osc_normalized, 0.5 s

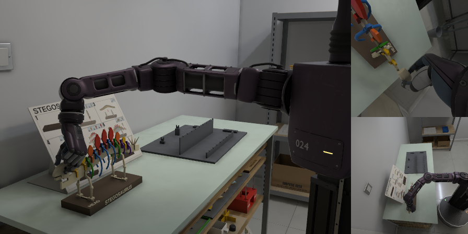R 535 -455 149, 54 -24 -81, -44 73 -51, 12, tips 12 22 104, 12 56 105, 5 38 53, -8 36 47, -19 35 43. Base. Camera 717 415 474, -51 -83 -22, -85 52 0

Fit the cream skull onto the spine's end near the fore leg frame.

[0.004, 0.000, -0.049, -0.061, 0.002, 0.027, 1.00, 0.000, 0.000, 0.000, 0.000, 0.000, 0.000, 0.000, 0.000, 0.000, 0.000, 0.000, 0.000, 0.000, 0.000, 0.000, 0.000, 0.000, 0.000]
